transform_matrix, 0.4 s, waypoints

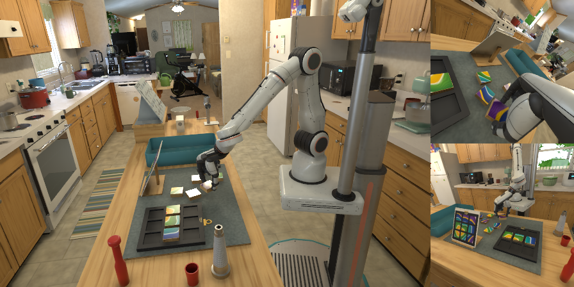R 502 163 79, -1 -1 -100, 74 -68 0, 30, tips 21 30 176, 21 102 178, 9 61 97, -14 57 87, -30 57 78. Base. Camera 264 1161 694, 18 -91 -38, -98 -18 -5
matrix: 0.678 0.735 -0.009 0.502 0.735 -0.678 -0.013 0.163 -0.015 0.002 -1.000 0.079; gripper: 0.030; thumb: 0.021 0.030 0.176; index: 0.021 0.102 0.178; middle: 0.009 0.061 0.097; ring: -0.014 0.057 0.087; little: -0.030 0.057 0.078
base: 0.000 0.000 0.000

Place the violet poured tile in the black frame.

matrix: 0.093 0.996 -0.009 0.506 0.995 -0.093 -0.029 0.229 -0.030 -0.006 -1.000 0.088; gripper: 0.015; thumb: 0.022 0.041 0.175; index: 0.022 0.093 0.176; middle: 0.009 0.062 0.091; ring: -0.014 0.058 0.081; little: -0.030 0.058 0.074
